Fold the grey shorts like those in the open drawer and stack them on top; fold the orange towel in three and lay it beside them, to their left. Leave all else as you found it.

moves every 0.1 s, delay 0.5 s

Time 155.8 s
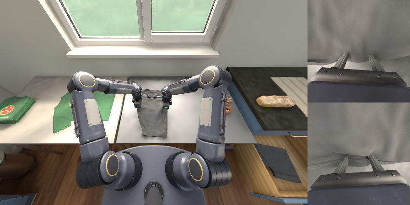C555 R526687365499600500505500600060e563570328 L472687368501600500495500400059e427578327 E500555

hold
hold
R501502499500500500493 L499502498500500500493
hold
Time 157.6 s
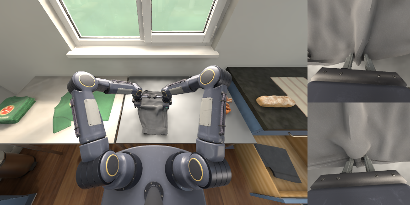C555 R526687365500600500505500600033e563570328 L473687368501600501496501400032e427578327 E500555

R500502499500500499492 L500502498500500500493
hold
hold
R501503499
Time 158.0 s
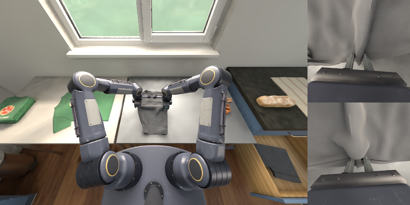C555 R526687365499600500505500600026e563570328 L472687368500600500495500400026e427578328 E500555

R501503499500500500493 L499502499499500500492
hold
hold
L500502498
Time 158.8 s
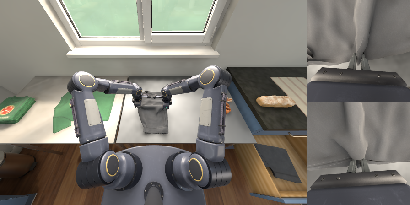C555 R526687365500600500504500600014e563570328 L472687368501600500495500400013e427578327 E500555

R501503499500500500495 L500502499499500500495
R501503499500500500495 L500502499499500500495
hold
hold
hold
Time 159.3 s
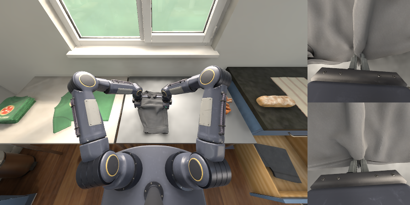C555 R526687365500600500504500600010e563570328 L473687368500600500495500400009e427578328 E500555

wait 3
R501491499 L499490498
R501479499 L499478498
R501471498 L500471499
R500470498 L501470499
R500471499 L500471498
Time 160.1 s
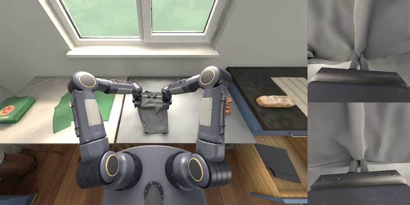C555 R526687365500600500504500600008e563570328 L473687368500600500495500400006e427578328 E500555

R500471499 L500470499e495488491
R500471499 L500471499
R500473499 L500473499
R500483499 L500483499
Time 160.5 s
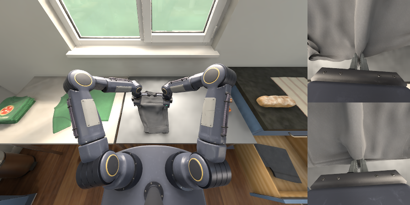C555 R526679365500600500504500600008e565565324 L472679367500600500495500400006e426574324 E500555

R501494499
hold
hold
R500499499
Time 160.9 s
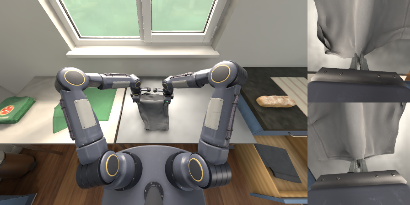C555 R526667364500600500504500600008e567559319 L472667367500600500495500400006e424567320 E500555

hold
hold
hold
hold
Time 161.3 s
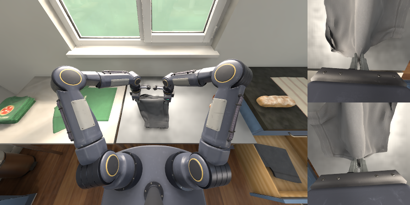C555 R526663365500600500504500600008e567557317 L472663367500600500495500400006e424565319 E500555

E494500
E476500
E447501
E415503
E386504
E362505
L500499499 E346505
E340506
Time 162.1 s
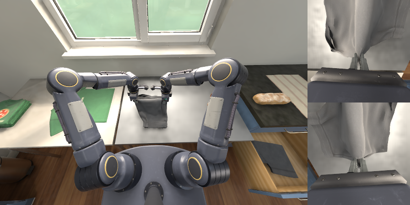C555 R519663366500600500499500600008e563557321 L465663365500600500500500400006e420565315 E497555

E342506
E353505
E372504
E401503
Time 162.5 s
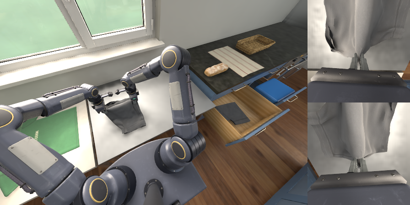C556 R465663361500600500460500592008e523557337 L416663340500600500540500408006e394565275 E474556

E435502
hold
hold
hold
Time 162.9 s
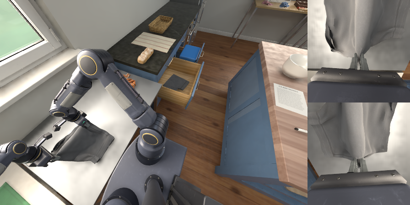C557 R388662302500600500408500540008e447556324 L366662253500600500592500460006e394565191 E431557

hold
hold
hold
hold
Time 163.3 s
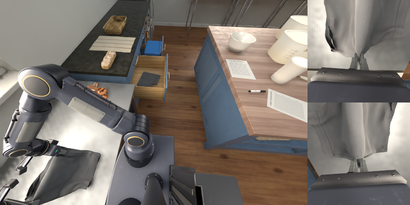C558 R374662267500600500401500513008e424556305 L366662214500600500599500487006e411565162 E415558

R501482500 L501482500
R501465500 L501465500
R501458500 L502458500
R501460500 L502460500
R501462500 L501461499
R501462500 L501462500
R501463500 L501464500
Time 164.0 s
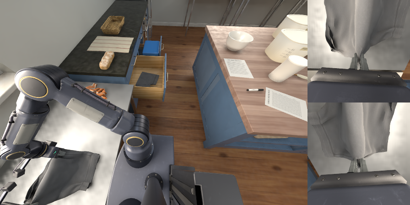C558 R373662266500600500401500512008e424555304 L367662213501600500599499488006e412564161 E414558

R501464501 L501464500500500501500e509492499
R504465501500500503500 L503464500500500503500
R507467501501500505500 L507467500500499505500
R513466501501500506500 L513466501500500506500
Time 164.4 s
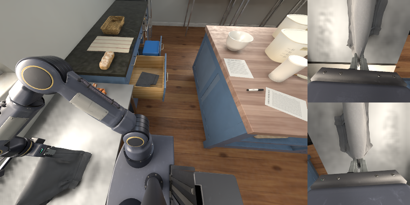C558 R373643266500600500401500512008e431548305 L367643213500600500599500488006e419556160 E414558

R518467501500500506500 L519468501501500506500
R523469502500500506500 L523469502501500506500
R523472502501500506500 L523472502500500506500
R515483501 L514483501
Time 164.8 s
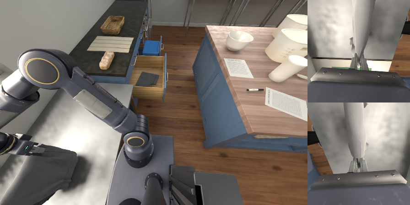C558 R374628266499600500401499512008e438544306 L367628213498600500599502488006e424551160 E414558

R506493501 L506493501
hold
L500500500
hold
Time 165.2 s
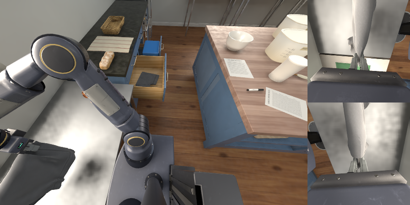C558 R379615266491600500401491512008e451537308 L373616213490600501599510488006e435543158 E414558

hold
R501499500
hold
hold
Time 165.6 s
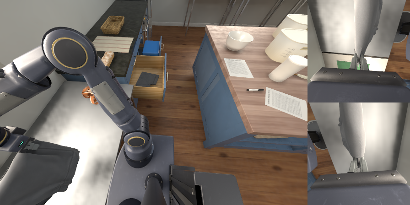C558 R384610267487599501402487512008e455535309 L377610214487599501598513488006e440541158 E414558

hold
hold
hold
hold
